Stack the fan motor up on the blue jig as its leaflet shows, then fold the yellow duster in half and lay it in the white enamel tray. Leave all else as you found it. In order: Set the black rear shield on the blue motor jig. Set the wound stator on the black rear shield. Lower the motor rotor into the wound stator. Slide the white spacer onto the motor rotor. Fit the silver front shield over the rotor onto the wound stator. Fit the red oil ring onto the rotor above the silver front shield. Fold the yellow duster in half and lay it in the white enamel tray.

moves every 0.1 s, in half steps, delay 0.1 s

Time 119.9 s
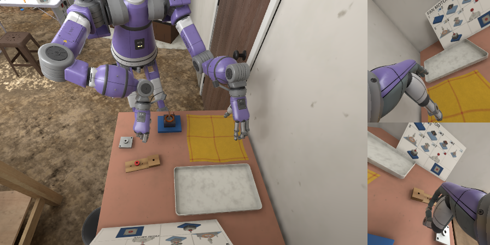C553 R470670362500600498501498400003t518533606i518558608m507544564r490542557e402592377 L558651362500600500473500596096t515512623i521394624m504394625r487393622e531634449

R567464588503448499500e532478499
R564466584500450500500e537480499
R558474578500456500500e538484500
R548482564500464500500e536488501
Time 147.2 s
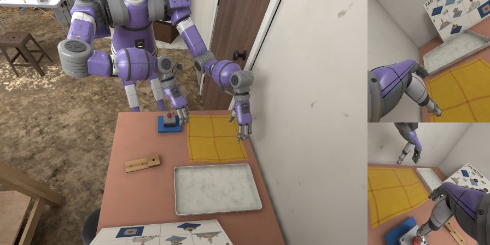C553 R506659378501600499550499413082t515501626i521596627m504599626r488598621e426593380 L569666368501600499478501598085t515502626i521403626m504400625r488401622e535639457

R565576460498552499500t500511500i500496500m500497500e597560543 L538562522500504500500t500487501i500509501m500505500
R552572466498546499500t500519500i500490501m500495500e586556548 L524546515498504499500t500477501i500513501m500507500
R541564474498538499500 L511532508t500483500i500509500
R527550483498528499500t500486499i500505499m500502500 L505516503t500512498i500492499m500498500
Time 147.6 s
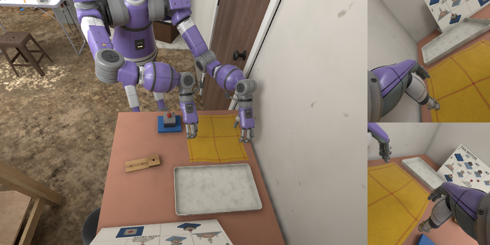C553 R518674371500600499518499402064t515514626i521590627m504595625r488598621e443605389 L576679372500600498481502598061t515486627i521414627m504407625r488402622e536640460

R514536491498518499500e527542530 Lt500520498i500488499m500495500
R505520496498510499500t500482498e509530516
R499508497i500503499e503514506 Li500496499
Re502502501
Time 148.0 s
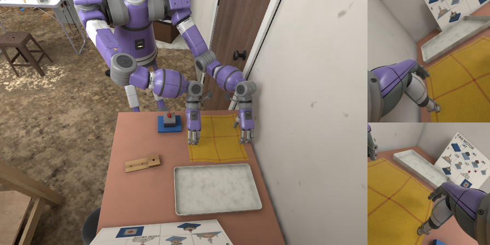C553 R521680369500600498506498400084t515498625i521597626m504597626r488598621e447610393 L576680372500600498481502598083t515502625i521404626m504403625r488402622e536640460

Rt500499500
R500504500 L500504500
R500514500e502520505 L499516497502502501500
R502528501e501532512 L499530497
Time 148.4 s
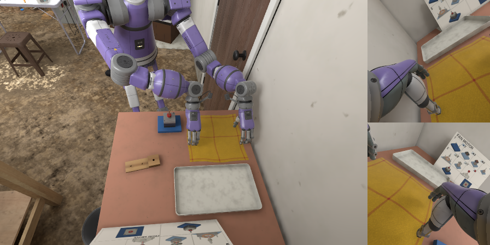C553 R521681369500600498506498400086t515496624i521597625m504597626r488598621e447612394 L576680372501600498481502598085t515503625i521403625m504403625r488402622e536640460

R501534503e501534514 L499534497
R500530500e501528514 L501530498
R500524500e501522512 L500524500
R498518499e502520510 L500520500
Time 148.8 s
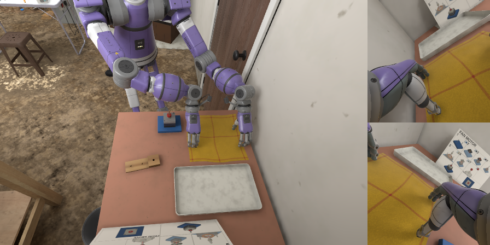C553 R521687369500600498506498400086t515496624i521597625m504598626r488598621e447618397 L576687372500600498482502598085t515503625i521403625m504403625r488402622e535640459

R500510500e499512506 L500512500
hold
hold
R500508500501500503500t500503500i500497500m500497500r500497500 Lt500498500i500503500m500503500r500503500
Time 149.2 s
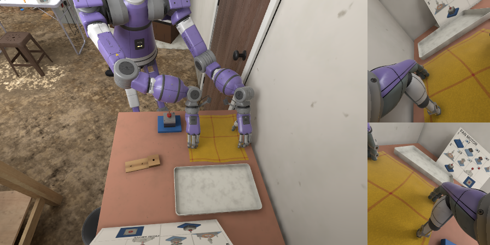C553 R522688369501600498506498400086t515496624i521597625m504598625r488598621e447619397 L576688372500600498482502598086t515504625i521403625m504403625r488402622e535640459

Rt500505500i500495500m500495500r500494500 Lt500495500i500506500m500505500r500505500
Ri500495500 Lr500505500
Rt500506500i500495500m500494500r500494500 Lt500494500i500506500m500506500r500505500
Rt500508500i500495500r500494500 Lt500493500i500506500r500505500
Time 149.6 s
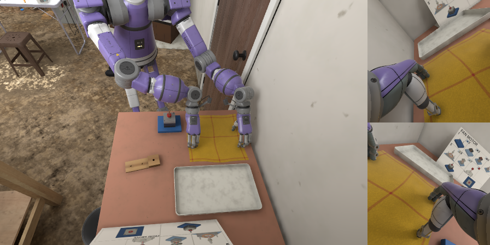C553 R522688369500600498506498400084t515496624i521592625m504597625r488592621e447619398 L576688372500600498482502598083t515504624i521408625m504404625r488407621e535640459

Rt500508501i500495500m500499501r500494500 Lt500492500i500506500r500505500
R498506499500500500500t500503501i500495500r500495500 Lt500497501i500506500m500506501r500505500
Ri500495500r500495500 Li500506500r500505500
Ri500495500r500495500 Li500506500r500505500
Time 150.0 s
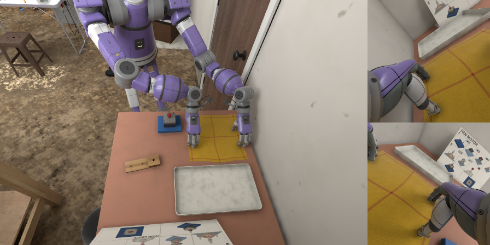C553 R522688369500600498506498400078t515498624i521586625m504596625r488585621e447619398 L576688372500600498482502598076t515502624i521415625m504406625r488413621e535640459

Rt500501500i500495500r500495500 Li500505500m500505500r500505500
Ri500495500m500501500r500495500 Lt500499500i500505500m500505500r500505500
Ri500495500r500495500 Li500505500r500505500
Ri500495500r500495500 Li500505500m500505500r500505500
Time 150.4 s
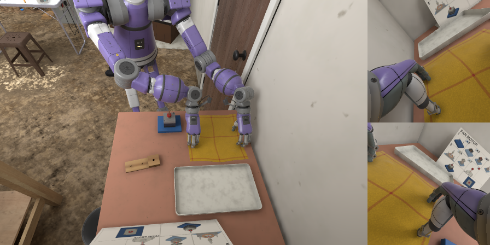C553 R522688369500600498506498400076t515498624i521581625m504595625r488579621e447619398 L576688371500600498482502598072t515502624i521421625m504409625r488419621e535640459

Ri500495500r500495500 Li500505500r500505500
Rr500495500 Li500505500m500505500r500505500
Ri500495500r500495500 Li500505500m500505500r500505500
Rr500495500 Li500505500m500505500r500505500
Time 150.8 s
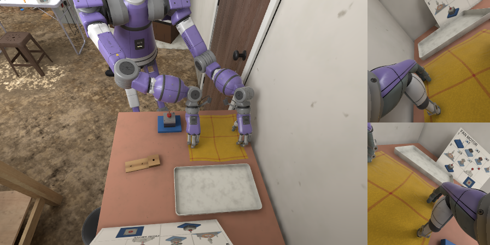C553 R522688369500600498506498400076t515497624i521580625m504595625r488573621e447619398 L576688371500600498482502598070t515503624i521424626m504411625r488425622e535640459

Rr500495500 Li500506500m500505500r500505500
Ri500495500r500495500 Li500501499m500505500r500505500
Rr500495500 Lm500505500r500505500
Rr500495500 Lm500505500r500505500
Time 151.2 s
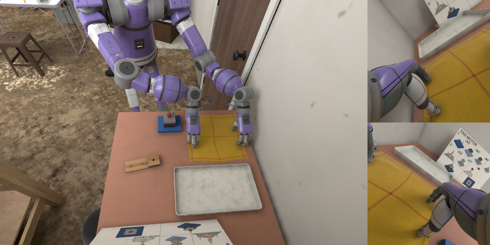C553 R522688369500600497506497400076t515497624i521580626m504595625r488567621e447619398 L576688371500600497482503598068t515503624i521424625m504416625r488432622e535640459

Rt500509501i500496499m500498500r500516500 Lr500505500
Rt501516501i500493499m500496500 Lt500495501m500501500r500492500
Rt501522501i500489499m500494500 Lt500488501i500504500m500503500
Rt501522501m500494500r500504500 Lt501481501i500507499m500505499
